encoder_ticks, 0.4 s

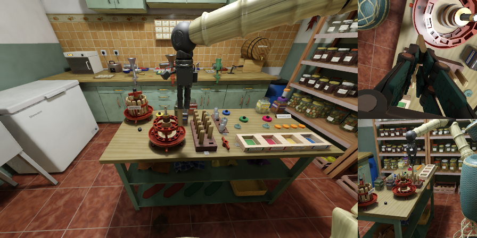R joints 157 30 45 111 -38 -76 148, 591 -106 265, 0 -1 -100, 99 -12 0, 9. Torso joints 399. Base. Head -9 33. Camera 139 -15 488, 83 -13 -54, -16 -99 0
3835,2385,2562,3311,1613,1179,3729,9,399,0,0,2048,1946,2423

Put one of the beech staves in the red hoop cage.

3801,2315,2593,3275,1636,1208,3756,0,399,0,0,2048,1946,2423
